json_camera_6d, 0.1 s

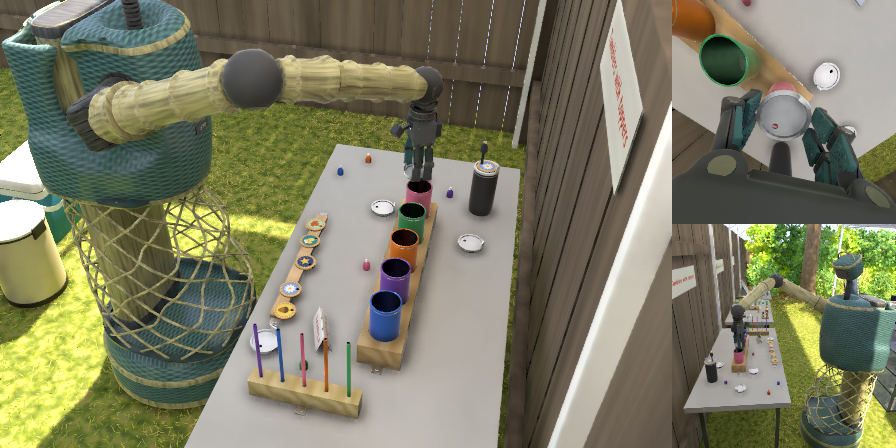R 211 -147 1672, 0 79 62, -17 -61 77, 65. Base. Camera 1147, -1 -78 -63
{"arm": {"position": [0.211, -0.147, 1.672], "rotation": [-0.986, 0.108, -0.130, -0.169, -0.610, 0.774], "gripper": 0.065}, "base": [0.000, 0.000, 0.000]}

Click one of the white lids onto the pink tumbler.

{"arm": {"position": [0.212, -0.145, 1.675], "rotation": [-0.985, 0.110, -0.132, -0.171, -0.610, 0.774], "gripper": 0.056}, "base": [0.000, 0.000, 0.000]}
